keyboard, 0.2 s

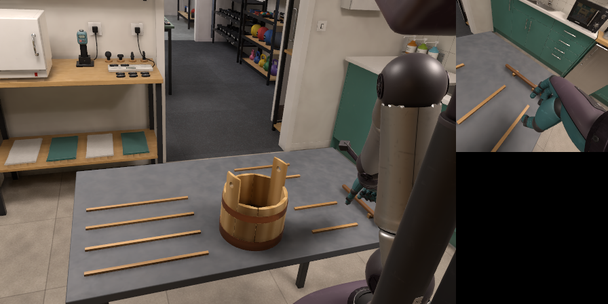R 429 612 904, -20 94 26, 82 2 57, 26, tips 15 18 124, 15 75 126, 6 44 74, -10 40 66, -22 39 59. Base. Camera 729, 3 47 88, 100 -7 0

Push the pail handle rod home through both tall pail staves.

> d43 f13 w9 i3 e6 j1
